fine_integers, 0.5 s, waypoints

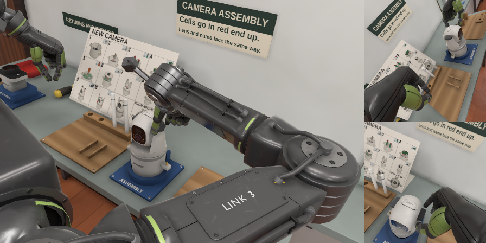R 446 94 181, -7 31 -95, 97 22 0, 25, tips 15 20 125, 15 75 126, 6 44 73, -10 42 64, -22 40 58. L 313 407 236, 0 1 -100, -92 39 0, 0, tips 15 -38 124, 17 -54 125, 6 -43 74, -10 -41 66, -21 -40 59. Base. Camera 26 -361 608, 61 56 -55, 71 -70 7
44614,9355,18140,-17886,-22475,-2932,2461,1541,1963,12451,1528,7464,12595,627,4383,7337,-1032,4186,6414,-2203,4018,5831,31333,40710,23606,-17385,26139,90,0,1529,-3776,12365,1655,-5378,12502,633,-4349,7397,-990,-4062,6575,-2143,-3952,5939,0,0,0

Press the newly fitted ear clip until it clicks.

44448,5194,20641,-16963,-23686,-2287,2472,1536,1976,12451,1524,7453,12592,610,4385,7451,-1034,4052,6597,-2103,3918,5931,33737,35301,23788,-18811,25092,142,0,1551,-3754,12417,1627,-5596,12516,577,-4351,7331,-993,-4096,6595,-2126,-3985,5962,15,13,-4
